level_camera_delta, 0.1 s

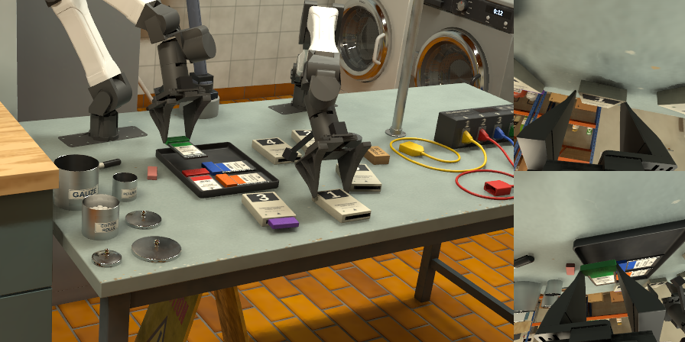R -110 660 1740, 25 86 -44, 86 1 51, 53. L 218 689 1591, 30 73 -62, 88 3 47, 75. Camera 714, 4 38 92, 100 -10 0

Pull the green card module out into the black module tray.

R498509502500503500490
